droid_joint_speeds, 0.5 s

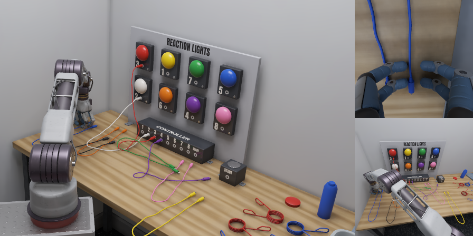R joints 9 59 58 0 63 -44, 1043 -112 0, 1 0 -100, 81 58 0, 22, tips 18 -19 131, 18 19 131, -18 19 131, -18 -19 131. Torso joints 301. Base. Camera -925 -73 893, 89 -24 -39, -23 -97 8

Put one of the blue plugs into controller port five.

[0.00, 0.00, 0.01, 0.00, -0.01, 0.00, 0.83, 0.000, 0.002, -0.001, 0.000, -0.003, 0.000, 0.000, -0.003, 0.000, 0.000, 0.003, 0.000, 0.000, 0.000, 0.000, 0.000]
